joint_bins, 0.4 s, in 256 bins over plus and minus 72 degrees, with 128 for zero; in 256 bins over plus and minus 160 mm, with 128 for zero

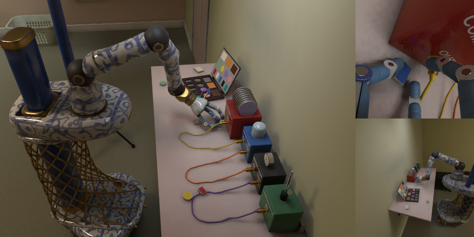R joints -7 60 20 112 41 -61 38, 628 116 37, 82 -20 -53, 5 -91 42, 36, tips 0 -26 147, 23 13 147, -23 13 147. Torso joints 589. Base. Camera 573 -1028 1002, -9 76 -65, 99 12 0

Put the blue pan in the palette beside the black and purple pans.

127 131 127 126 127 127 129 53 128 131 127 125 125 127 132 126 127 128 128 128 128
